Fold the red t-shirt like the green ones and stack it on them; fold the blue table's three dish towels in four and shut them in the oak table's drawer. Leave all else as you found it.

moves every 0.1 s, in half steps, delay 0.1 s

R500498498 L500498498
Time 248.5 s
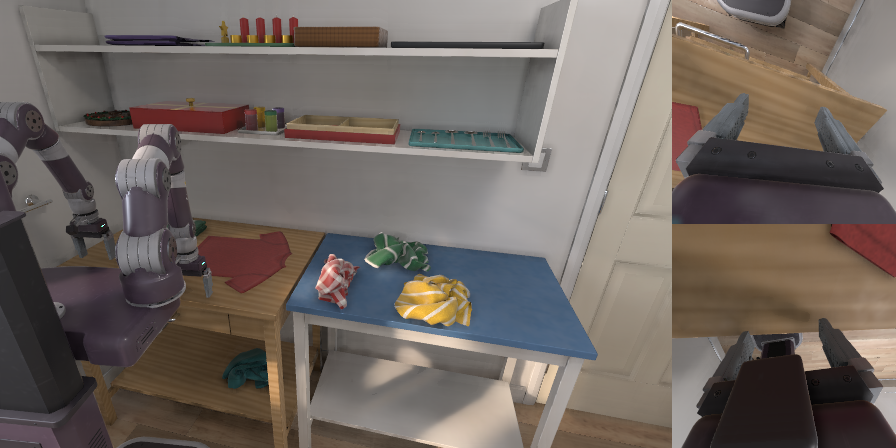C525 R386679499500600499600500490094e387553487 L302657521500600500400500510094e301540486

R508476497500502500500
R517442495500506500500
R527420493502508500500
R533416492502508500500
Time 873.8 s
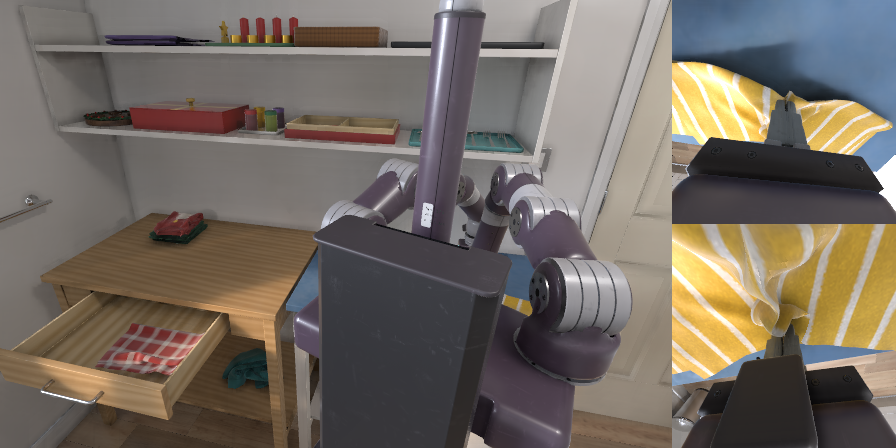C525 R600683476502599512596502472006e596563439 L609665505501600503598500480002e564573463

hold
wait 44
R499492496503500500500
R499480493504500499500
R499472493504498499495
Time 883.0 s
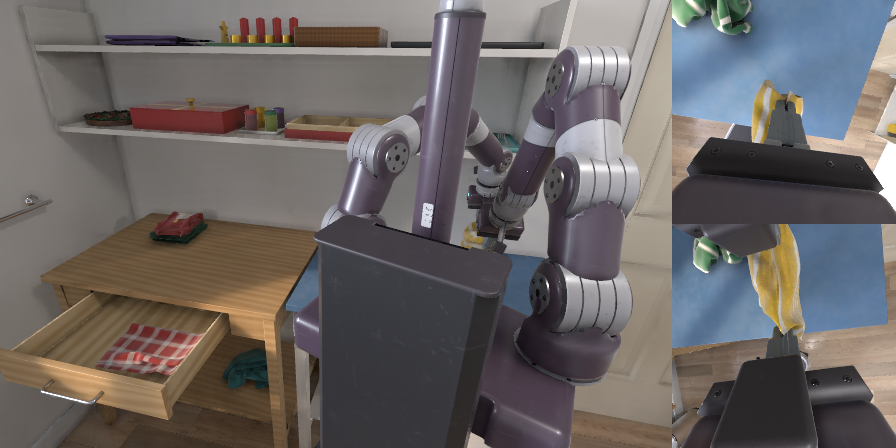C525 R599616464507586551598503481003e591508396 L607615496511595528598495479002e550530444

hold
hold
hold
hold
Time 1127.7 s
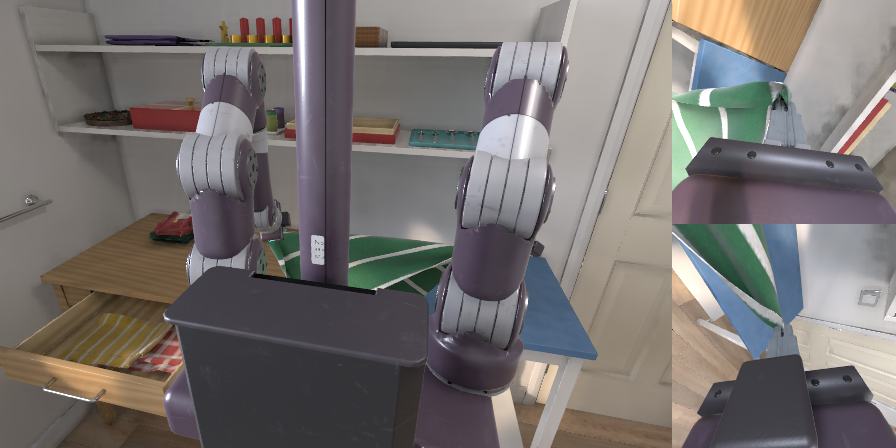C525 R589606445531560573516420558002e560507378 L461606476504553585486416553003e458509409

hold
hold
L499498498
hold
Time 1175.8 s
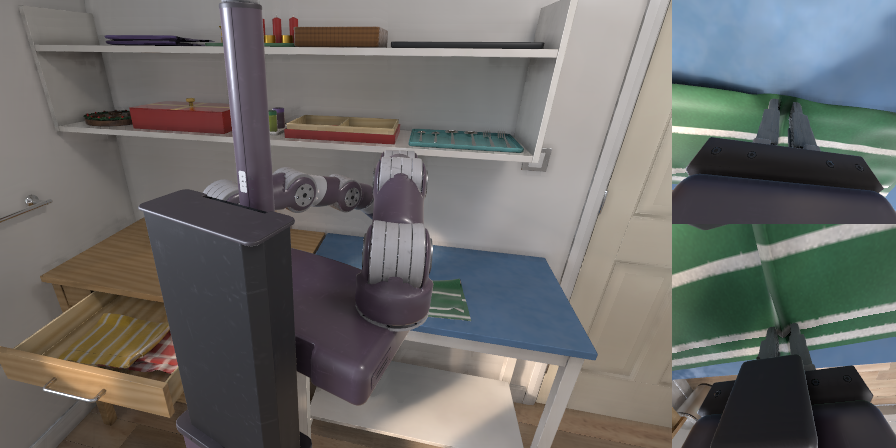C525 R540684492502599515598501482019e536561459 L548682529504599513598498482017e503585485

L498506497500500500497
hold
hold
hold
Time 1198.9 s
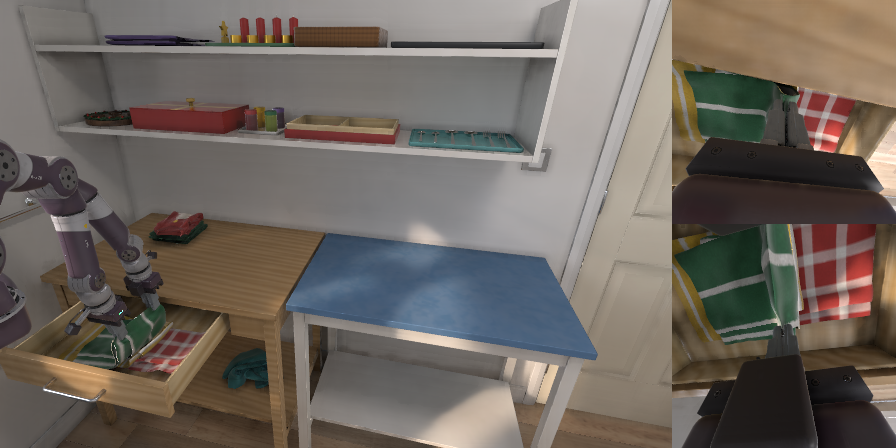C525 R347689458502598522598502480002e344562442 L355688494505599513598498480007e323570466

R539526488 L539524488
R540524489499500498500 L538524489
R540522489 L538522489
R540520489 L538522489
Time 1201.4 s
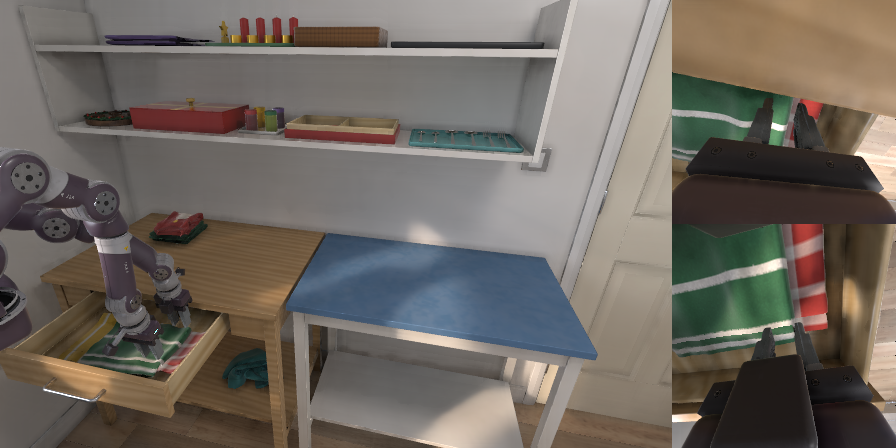C525 R369700453503598521598501480030e366573438 L377699489505599513598498480031e329595458

R505466497 L505464497
R503450498 L503448498
R503438498 L503438498
R504430495503500501500 L505430497502500499500
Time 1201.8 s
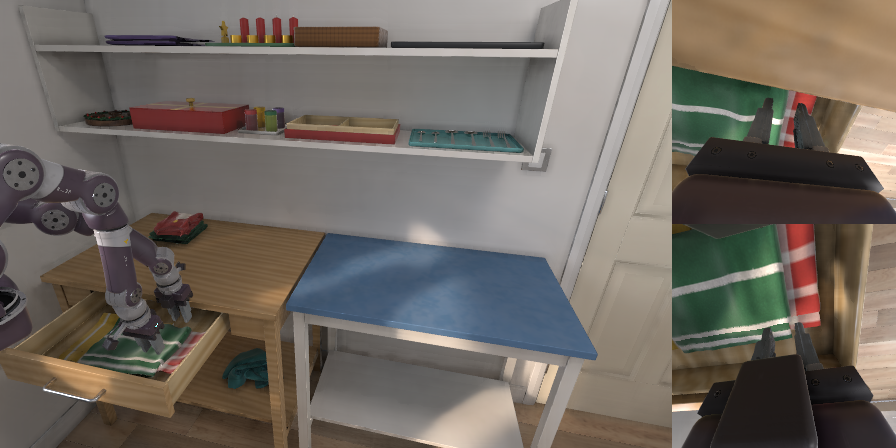C525 R370695453503598521598501480030e367567437 L379694488505599513598498480031e331588458

R504428495 L505426497503500498500
R506420494504500500500 L508418498
R506420494 L506418499503500501500
R502448496502500499500 L503446498
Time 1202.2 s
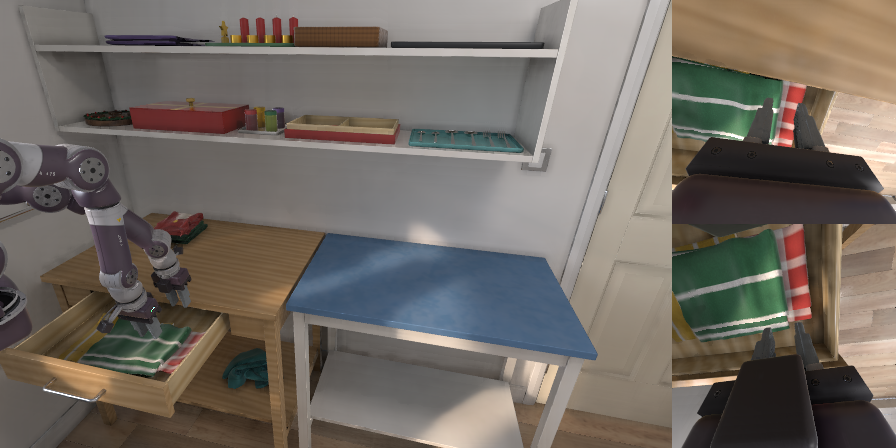C525 R371677452503597523598502480030e367552433 L380677488507599515598497479031e331573457

R499480498 L499480498
L498498501500498500500
hold
hold
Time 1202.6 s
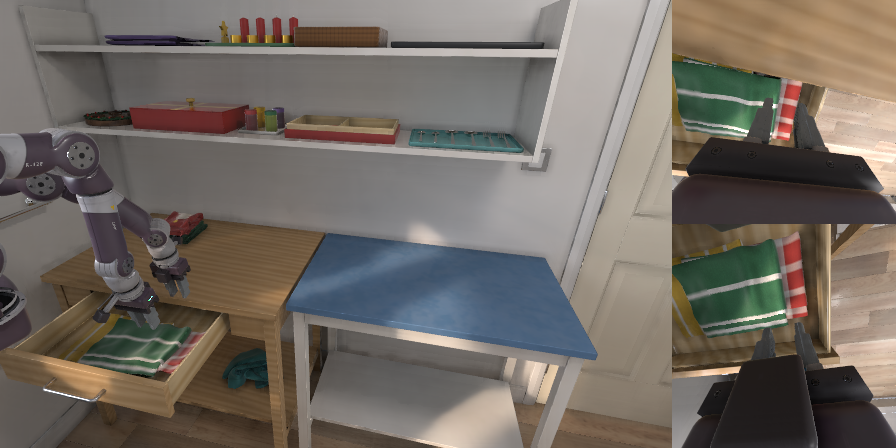C525 R372671452503597524598502480030e367545430 L381670488506599516598497480031e331567456

hold
hold
L496496498
hold
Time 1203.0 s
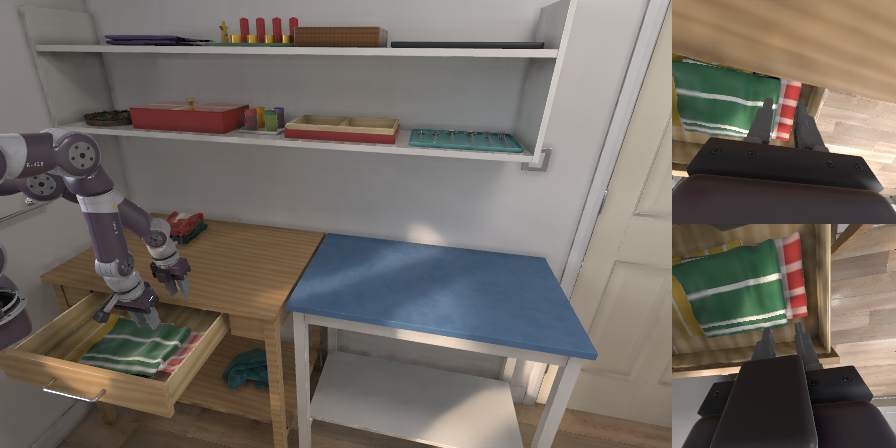C525 R372671452503597524598502480030e367545430 L381670488506598516598497480031e331567456

hold
R496498498
hold
hold
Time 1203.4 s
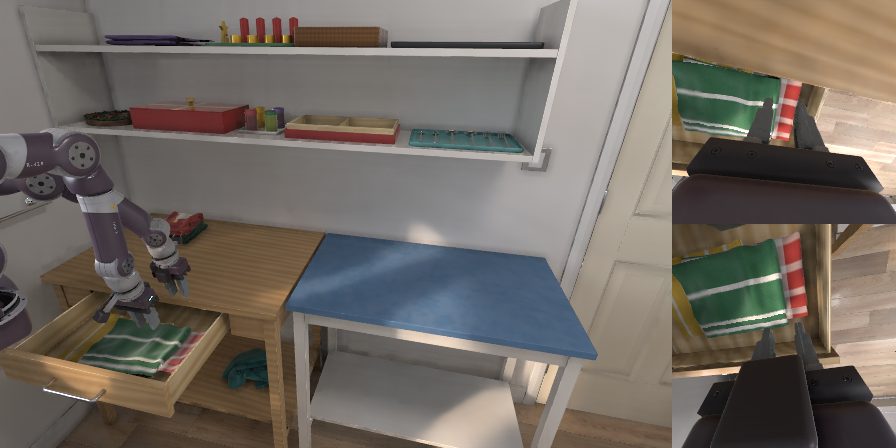C525 R372671452503597524598502480030e367545430 L381670488506598516598497480031e331567456

B499498501
B496490505
B493479510
B490468515
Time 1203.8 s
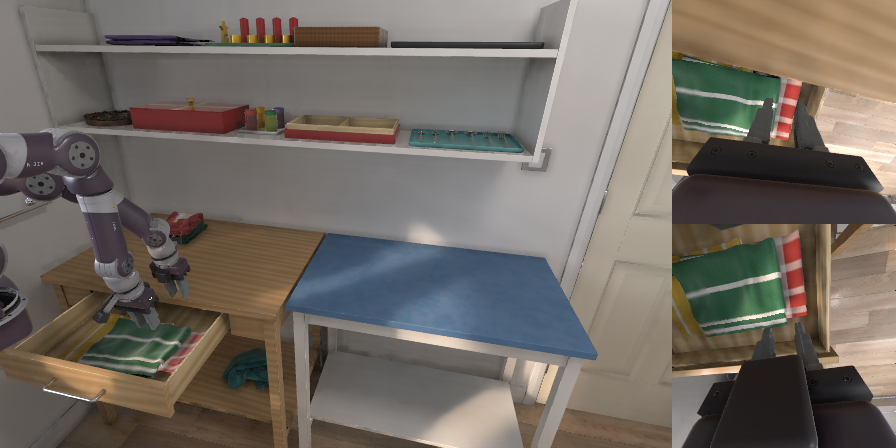C525 R372671451503597523598501481030e367545429 L381670487506599516598497481031e332567455

B486458519
B483450523
B482444526
B481440527
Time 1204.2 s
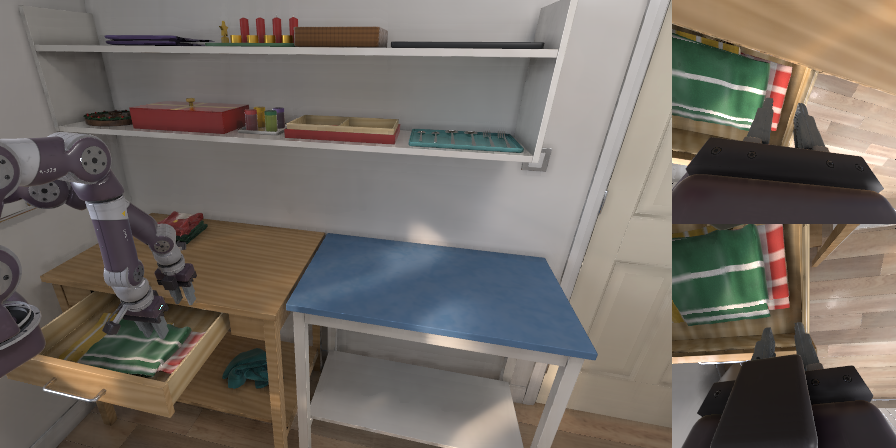C525 R383671440502597524599501487030e378545420 L390670477505598517599497487031e341567444

B480437529
B480438529
B480440528
B481444526
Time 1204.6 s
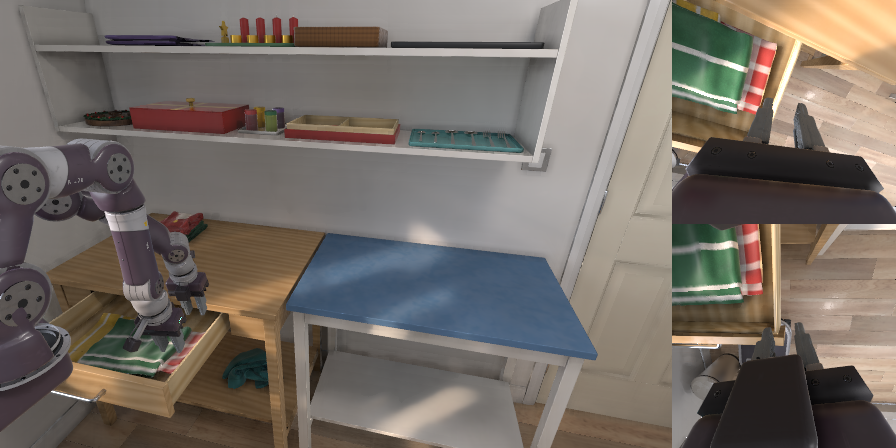C525 R399671428499597524600502496030e395545408 L402670465504598517600497496031e356567429

B483450523
B486458519
R496498501 B489467515
B493478510
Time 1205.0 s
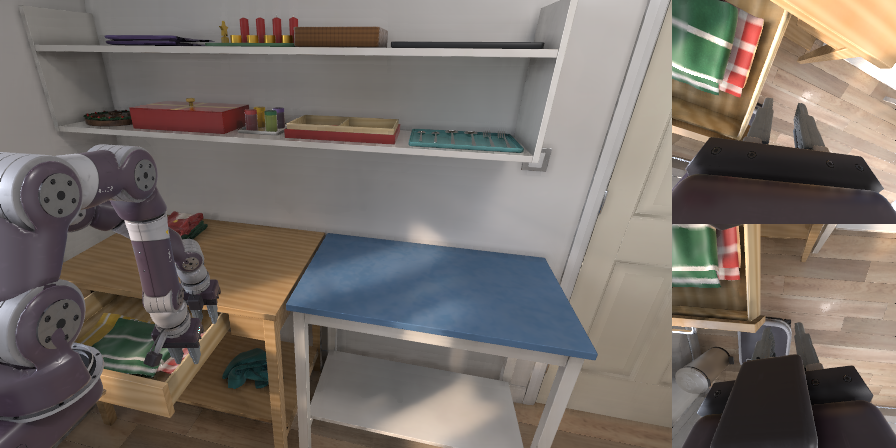C525 R411671419498597524600502502030e409545398 L412670457502598517600497502031e369567416

B497489505
hold
hold
hold
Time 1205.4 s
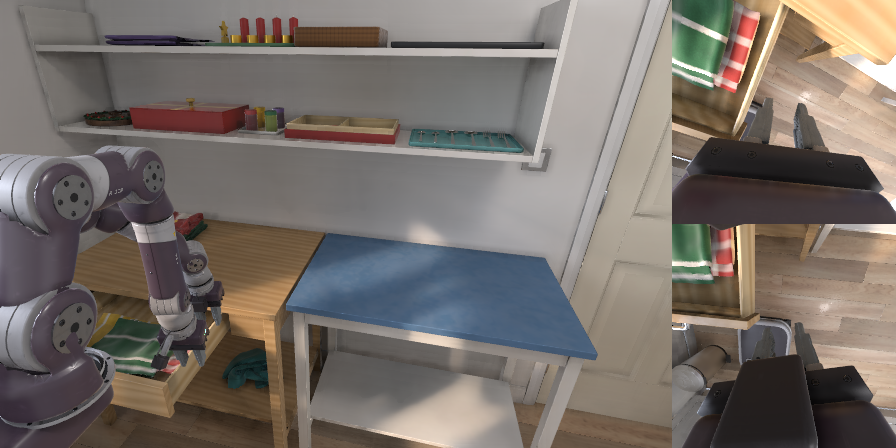C525 R414671418498597524600502504030e413545396 L414670456502599517600497504031e373567413

hold
L470490499500492494500
L438484503498482488500
L422482504498480486500
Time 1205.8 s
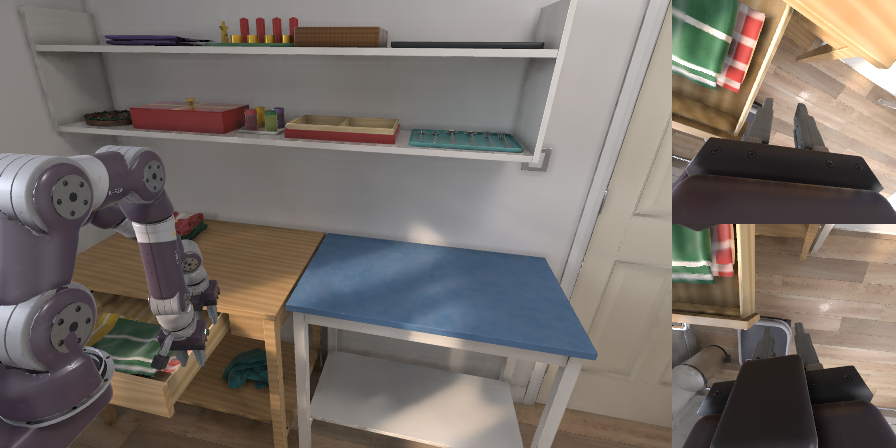C525 R414671418497597524600502504030e414545396 L410669456505598517600494508031e371564414

L423484502498480486500
L428488498498480486500
L431492495498478486500
L432496492499476490500
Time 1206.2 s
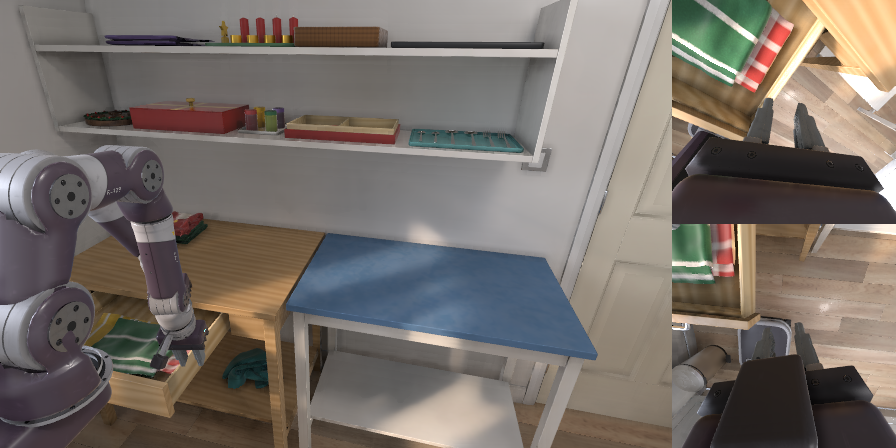C525 R414671418498597524600502504030e414545396 L396666456512598517597485521031e362553417

L434498492500474494500
L435502487500474494500
L436504485502474493497
L436504483503474495500
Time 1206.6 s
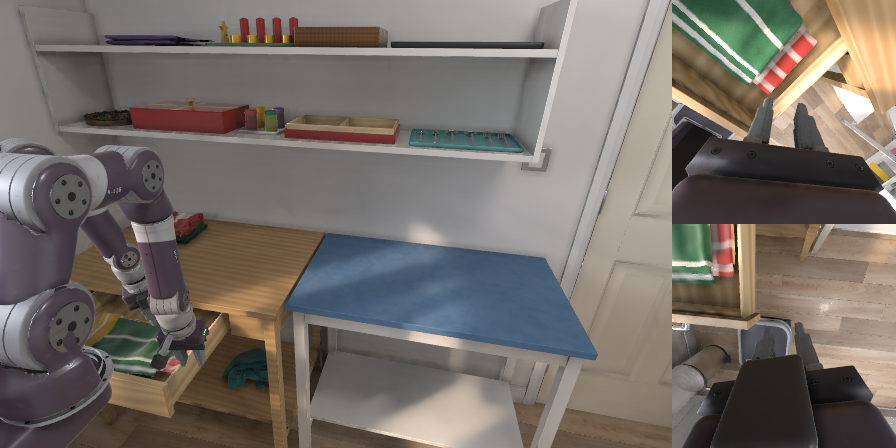C525 R414671418497597524600502504030e414545396 L380666454515597520588477541031e354548419

L436506478501474496500
L436508478501474496500
L438508476500474494500
L439508473502474493500
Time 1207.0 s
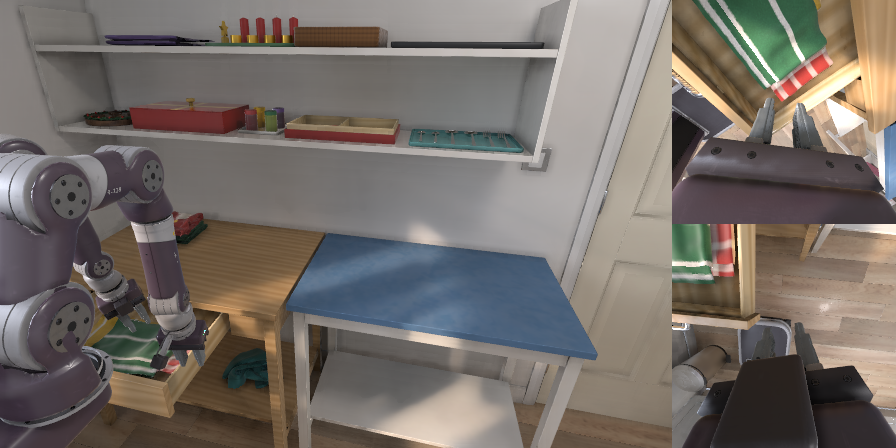C525 R414671418498597524600502504030e414545396 L368668450515596524579474555028e349546420

L441510473503474495500
L442510470501474496500
L444510470503474495500
L440512465504474494500
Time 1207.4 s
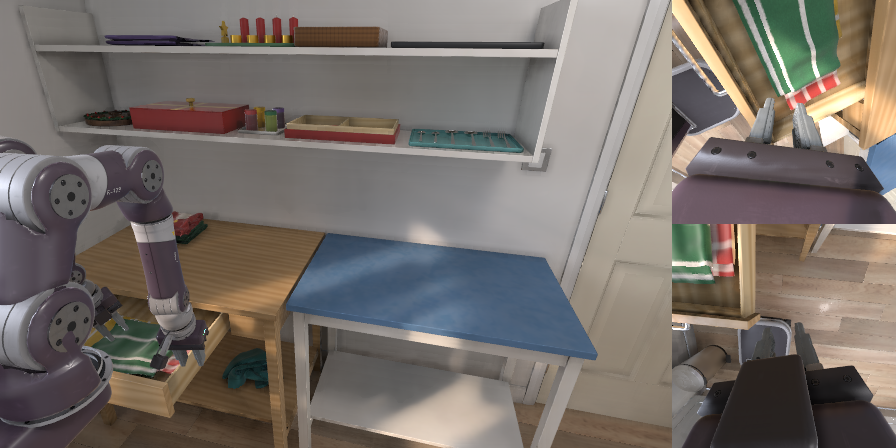C525 R414671418498597524600502504030e414545396 L354670444515595528563469571028e343547421

L437512461506474492500
L436514458506476492500
L440516456506478494500
L463510470506486498500
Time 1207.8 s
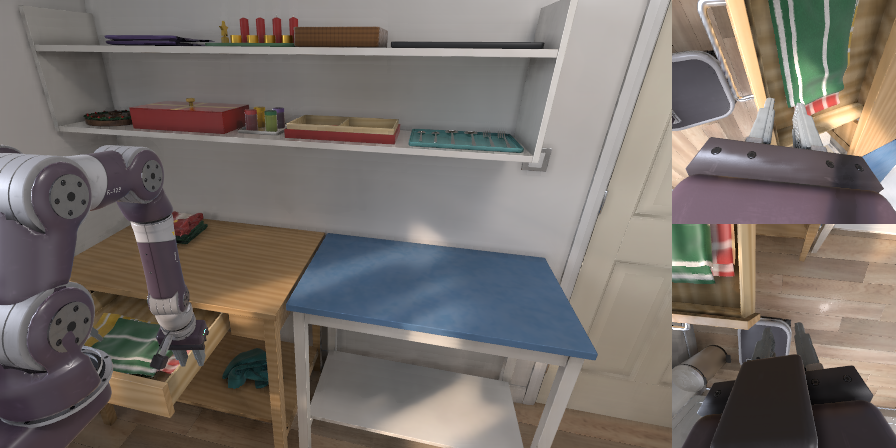C525 R414671418498597524600502504030e414545396 L340673435514593535547463580028e336551422

Le480502458
L499500496
L496500495500498500500e492500488
Re500500500 L476508478501490497500e484516495
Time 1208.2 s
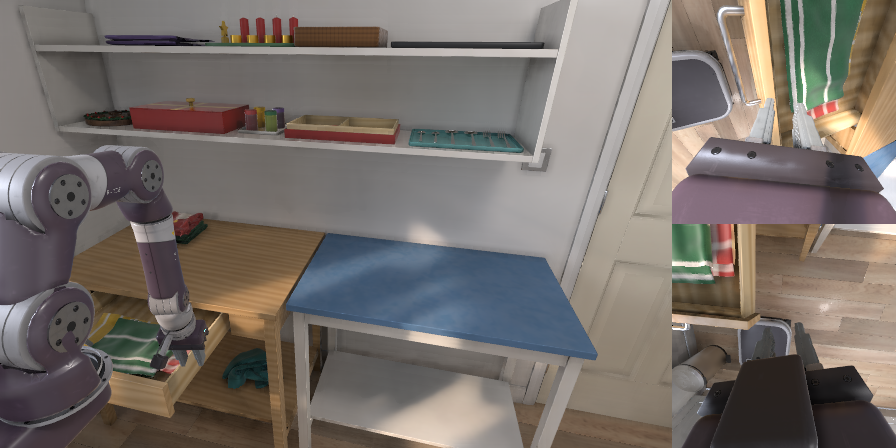C525 R414671418498597524600502504030e414545396 L337674433513592537544461581028e333553421

L457518463506480494500
L455524458508476491500
L464526459508476491500
L474528464506484494500
